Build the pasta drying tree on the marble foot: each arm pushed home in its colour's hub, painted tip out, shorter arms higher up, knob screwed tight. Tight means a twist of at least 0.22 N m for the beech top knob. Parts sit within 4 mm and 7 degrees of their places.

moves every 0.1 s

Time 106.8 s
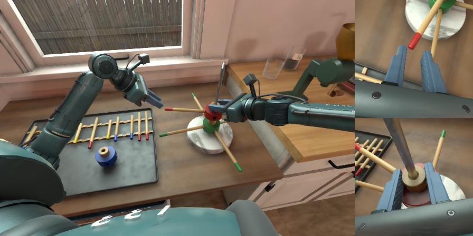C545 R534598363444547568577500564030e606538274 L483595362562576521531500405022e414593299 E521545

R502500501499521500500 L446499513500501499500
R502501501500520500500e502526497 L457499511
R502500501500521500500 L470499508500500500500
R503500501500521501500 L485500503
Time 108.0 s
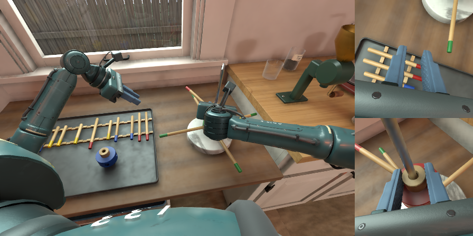C545 R536599364523547585597500474030e590558282 L466595367563575521531500405022e405590295 E521545

R501501499499520500500
R501501499500516500500
R501501500500511500500
hold
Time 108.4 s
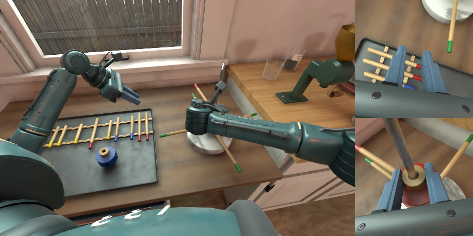C545 R537599364541546578589500454030e580561286 L466595367563575521531500405022e405590295 E521545

R500501500500502501516
hold
hold
hold
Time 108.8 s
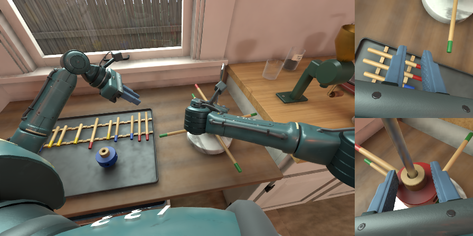C545 R537600364541547578588500453046e579561286 L466595366563575521531500405022e405590295 E521545

R500498499500499500510
R497495493
R493491487
R492486482501497500500
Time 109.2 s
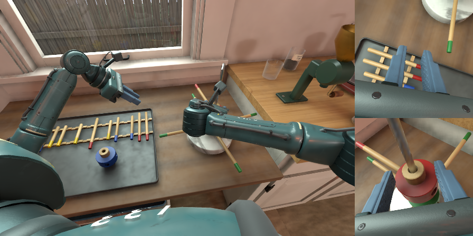C545 R535597360540547579589501454056e580560286 L466595366563575521531500405022e405590295 E521545

R494481480502493500500
R501477485504487501500e529485493
R508475492505482502500
R513474497506478502500
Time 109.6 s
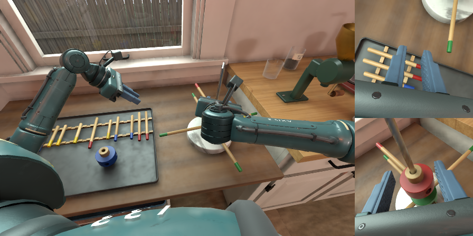C545 R536585354521542588597505475056e592554282 L466594366563575520531500405022e405589295 E521545

R514473499507475502500
R514474498508474502500
R515473497508474502500
R515473496508474502500
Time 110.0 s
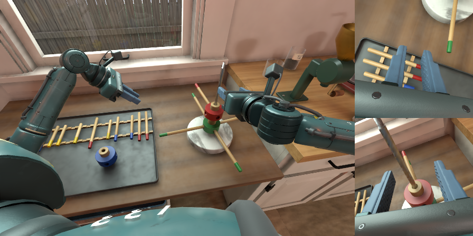C545 R542574353484531594599508514056e614547267 L466594367563575521531500405022e405589295 E521545

R514472496508474502500
R514472496508474502500
R514472495508474502500
R515472494508474502500
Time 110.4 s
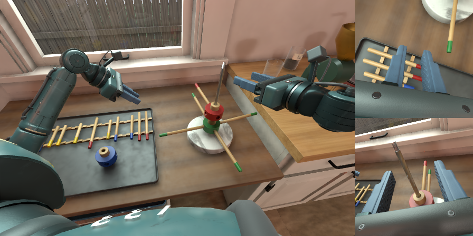C545 R549561351448519583586507551056e625540251 L466594367563575521531500405022e405589295 E521545

R515472493508473503500
R515472492508473503500
R515473492507474502500
R512479492505479501500
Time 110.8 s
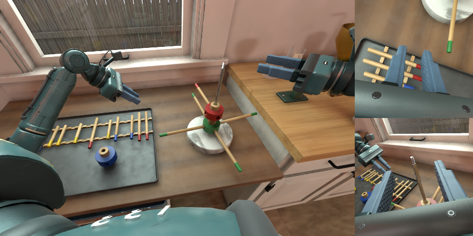C545 R556550348420509560560502580056e628534246 L466594366563575521531500405022e405589295 E521545

R507485494504485501500
R503492497503492501500
hold
hold
hold
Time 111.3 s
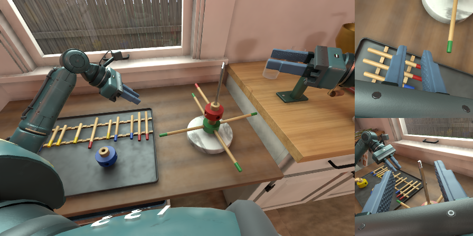C545 R558547347414507551551500586056e627533248 L466594367563575521531500405022e405589295 E521545

hold
R500499500
R500495500e500494500 L500495501e500495499
R500487500e500486500 L500487501e500487499
R500480499e500480500 L500480500e500481500
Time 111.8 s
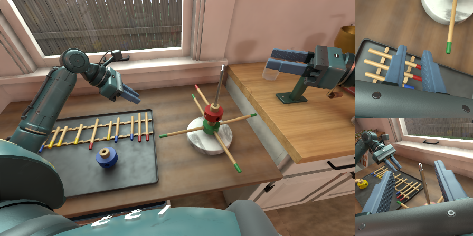C545 R558547347415507551552500586056e627533247 L466594367563575521531500405022e405589295 E521545

R500476499e500478499 L500476499e500479501
R500476500e500478500 L500476500e500479501
R500480500e500480500 L500480500e500480499
R500488500e500485501 L500488500e500484497
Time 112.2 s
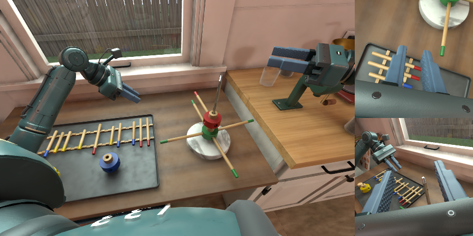C545 R558546347414507551552500586056e627533247 L466593367563575521531500405022e405589296 E521545

hold
hold
hold
hold
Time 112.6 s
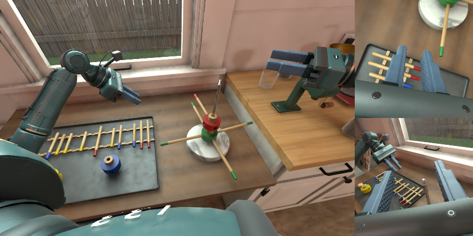C545 R558547347415507551552500586056e627533247 L466595367563575521531500405022e405590295 E521545

hold
R500500500 L494504500502505502503
R500502501 L488509499504510505500
R497512502499500499500 L480515499505516509500
